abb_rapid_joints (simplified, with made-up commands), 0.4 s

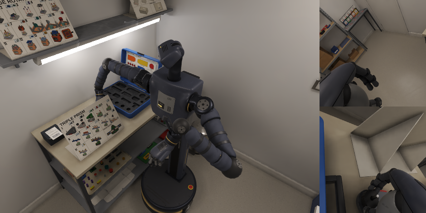R joints -30 93 -58 62 26 63 23, 147 -638 34, 1 1 -100, 64 77 1, 32, tips 15 25 124, 23 71 125, 6 72 125, -10 43 56, -22 42 51. L joints 58 54 -31 134 69 -100 41, 436 201 385, 0 0 -100, -94 34 0, 21, tips 15 -29 125, 24 -65 125, 7 -65 125, -10 -41 66, -21 -39 60. Torso joints 841. Base. Camera 880 552 1192, -61 -47 -64, -63 78 2
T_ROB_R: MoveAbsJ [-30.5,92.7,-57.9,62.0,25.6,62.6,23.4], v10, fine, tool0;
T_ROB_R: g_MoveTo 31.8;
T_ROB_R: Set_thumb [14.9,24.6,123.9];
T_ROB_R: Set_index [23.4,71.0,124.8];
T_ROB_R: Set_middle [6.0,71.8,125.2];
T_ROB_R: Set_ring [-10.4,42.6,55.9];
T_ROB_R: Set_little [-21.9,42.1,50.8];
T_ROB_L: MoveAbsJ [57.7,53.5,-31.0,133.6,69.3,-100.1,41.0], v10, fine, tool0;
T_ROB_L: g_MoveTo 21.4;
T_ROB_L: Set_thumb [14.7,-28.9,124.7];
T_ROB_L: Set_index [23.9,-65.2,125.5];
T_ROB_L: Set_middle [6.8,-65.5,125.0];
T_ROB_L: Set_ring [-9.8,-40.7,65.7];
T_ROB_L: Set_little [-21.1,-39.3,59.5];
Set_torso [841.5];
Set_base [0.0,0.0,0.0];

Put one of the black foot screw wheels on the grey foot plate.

T_ROB_R: MoveAbsJ [-30.9,98.5,-69.9,81.5,75.3,51.2,19.6], v200, fine, tool0;
T_ROB_R: g_MoveTo 17.2;
T_ROB_R: Set_thumb [17.9,48.7,116.8];
T_ROB_R: Set_index [22.4,59.3,122.0];
T_ROB_R: Set_middle [5.7,60.9,122.0];
T_ROB_R: Set_ring [-10.7,42.5,56.0];
T_ROB_R: Set_little [-21.3,41.5,51.2];
T_ROB_L: MoveAbsJ [57.8,53.4,-31.1,133.6,69.3,-100.2,41.1], v10, fine, tool0;
T_ROB_L: g_MoveTo 21.5;
T_ROB_L: Set_thumb [14.6,-28.4,124.9];
T_ROB_L: Set_index [24.1,-65.6,125.8];
T_ROB_L: Set_middle [6.8,-65.3,124.9];
T_ROB_L: Set_little [-21.7,-39.4,59.0];
Set_base [0.2,0.0,0.0];
